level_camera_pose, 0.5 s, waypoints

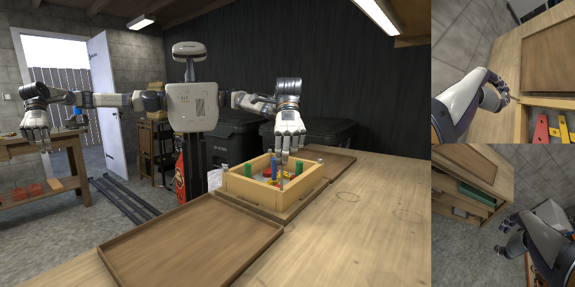R -618 182 744, 0 100 1, 50 1 -87, 38, tips 15 20 125, 24 73 125, 7 73 125, -10 40 66, -22 39 60. L 179 195 566, 0 100 -5, 26 5 96, 10, tips 14 -32 124, 24 -56 125, 7 -58 125, -10 -43 56, -22 -42 51. Base. Camera 384, -1 24 97, 100 4 0
R346545436500600501550501413038t500500500i500500500m500500500r500500500l500500500 L545549391500600495526505596010t500500500i500500500m500500500r500500500l500500500 B500500500

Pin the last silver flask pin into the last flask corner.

Ri500501500 L545554391500600495526505596000t500488496i499506498m500506498l501501501
